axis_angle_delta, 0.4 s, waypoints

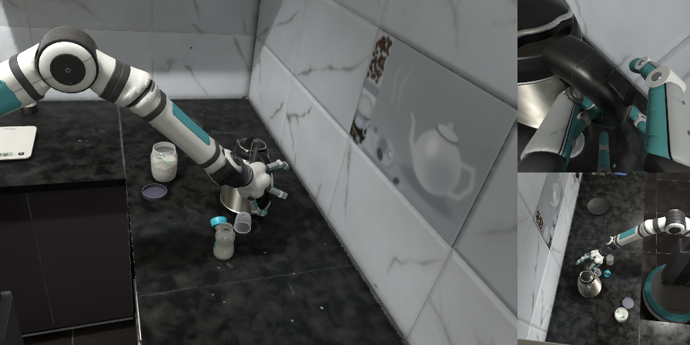R 164 -793 135, 42 -68 -60, -88 -16 -45, 77, tips 0 -16 144, 70 -26 147, 30 41 153, -42 59 147, -15 -2 146. Camera -779 -377 854, 78 -31 -55, -29 -95 12

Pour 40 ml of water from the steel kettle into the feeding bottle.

position: 0.0 0.6 0.1; rotation: 0.16 0.94 -0.31 0.3; gripper: 8.0; thumb: 0.0 0.3 0.4; index: 0.9 -0.3 -0.1; middle: 0.5 0.7 -0.1; ring: 0.0 -0.1 -0.1; little: 0.0 0.0 0.0
